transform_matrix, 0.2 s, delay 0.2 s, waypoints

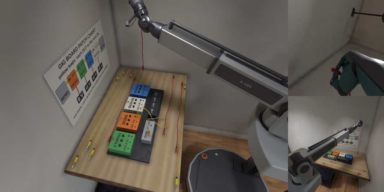R 892 -324 652, 58 -82 -2, 22 13 97, 0, tips 18 38 103, 19 59 104, 7 33 70, -7 28 64, -17 31 57. Base. Camera 468 597 902, 24 -65 -72, -94 -34 -1
matrix: 0.784 0.223 0.579 0.892 0.564 0.130 -0.815 -0.324 -0.257 0.966 -0.024 0.652; gripper: 0.000; thumb: 0.018 0.038 0.103; index: 0.019 0.059 0.104; middle: 0.007 0.033 0.070; ring: -0.007 0.028 0.064; little: -0.017 0.031 0.057
base: 0.000 0.000 0.000

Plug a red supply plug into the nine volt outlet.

matrix: 0.820 0.270 0.505 0.883 0.497 0.103 -0.862 -0.394 -0.285 0.957 -0.050 0.623; thumb: 0.019 0.046 0.099; index: 0.020 0.053 0.101; ring: -0.008 0.029 0.062; little: -0.016 0.031 0.058
